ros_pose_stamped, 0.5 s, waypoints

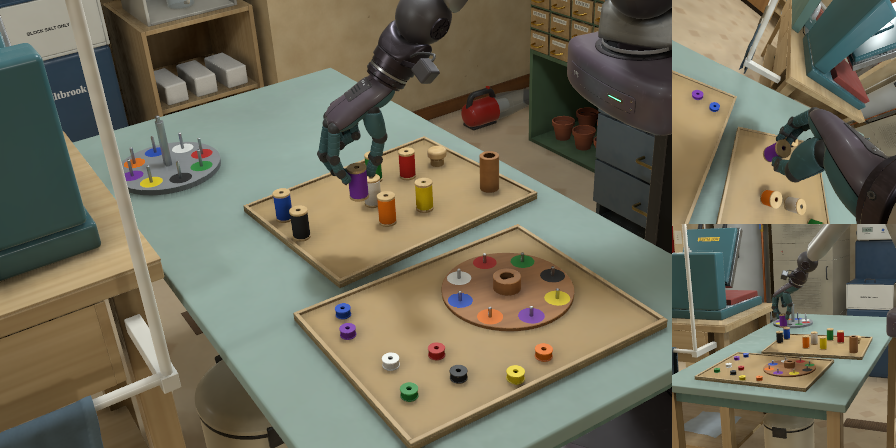R 582 99 926, 0 -1 -100, 100 -9 0, 22, tips 15 28 124, 24 65 125, 6 64 125, -10 42 56, -22 42 51. Base. Camera 877 1183 1501, -20 -84 -51, -95 28 -10
pose: {position: {x: 0.5821, y: 0.0986, z: 0.9259}, orientation: {x: 0.737, y: 0.675, z: -0.002, w: 0.002}}
gripper: {position: 0.0215}
thumb: {thumb_x: 0.0153, thumb_y: 0.0281, thumb_z: 0.1240}
index: {index_x: 0.0237, index_y: 0.0652, index_z: 0.1253}
middle: {middle_x: 0.0061, middle_y: 0.0641, middle_z: 0.1247}
ring: {ring_x: -0.0105, ring_y: 0.0420, ring_z: 0.0562}
little: {little_x: -0.0220, little_y: 0.0417, little_z: 0.0508}
base: {forward: 0.0000, left: 0.0000, turn_left: 0.000}

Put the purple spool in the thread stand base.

pose: {position: {x: 0.5816, y: 0.0984, z: 0.9262}, orientation: {x: 0.737, y: 0.675, z: -0.002, w: 0.002}}
gripper: {position: 0.0068}
thumb: {thumb_x: 0.0162, thumb_y: 0.0383, thumb_z: 0.1209}
index: {index_x: 0.0228, index_y: 0.0593, index_z: 0.1233}
middle: {middle_x: 0.0060, middle_y: 0.0589, middle_z: 0.1227}
ring: {ring_x: -0.0107, ring_y: 0.0422, ring_z: 0.0559}
little: {little_x: -0.0216, little_y: 0.0417, little_z: 0.0508}
base: {forward: 0.0269, left: -0.0566, turn_left: 0.069}
